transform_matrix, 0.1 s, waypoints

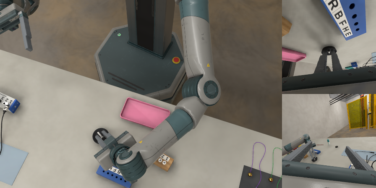R 617 -118 229, 70 71 -7, 63 -67 -39, 128. L 668 223 23, -26 -64 -72, 93 -38 0, 16. Camera 885 521 1102, -36 -22 -91, -48 88 -2
right matrix: 0.326 0.633 0.702 0.617 -0.230 -0.668 0.708 -0.118 0.917 -0.392 -0.072 0.229; gripper: 0.128
left matrix: 0.271 0.926 -0.265 0.668 0.666 -0.379 -0.643 0.223 -0.695 -0.002 -0.719 0.023; gripper: 0.016

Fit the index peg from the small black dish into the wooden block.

right matrix: 0.325 0.633 0.703 0.617 -0.230 -0.668 0.708 -0.118 0.917 -0.392 -0.071 0.229
left matrix: 0.271 0.926 -0.264 0.669 0.666 -0.378 -0.642 0.223 -0.695 -0.002 -0.719 0.023; gripper: 0.009
